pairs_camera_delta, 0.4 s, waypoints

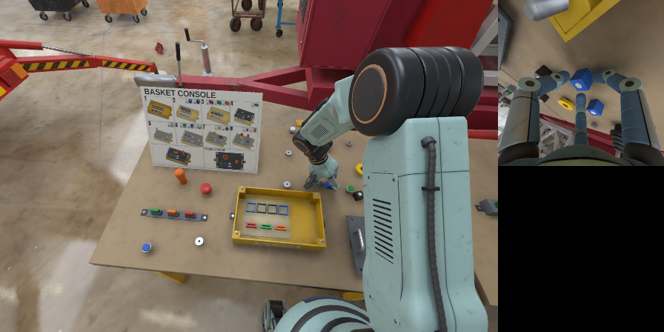R 297 60 775, 49 57 66, -28 -62 74, 39, tips 0 -28 147, 24 14 146, -24 14 147. Base. Camera 701, 0 -57 -82

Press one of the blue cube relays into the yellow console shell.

position x=-20 y=-29 z=-35 grip=+3 thumb thumb_x=+0 thumb_y=-2 thumb_z=+0 index index_x=+2 index_y=+1 index_z=+0 middle middle_x=-2 middle_y=+1 middle_z=+0 | base forward=+0 left=+0 turn_left=+0.0
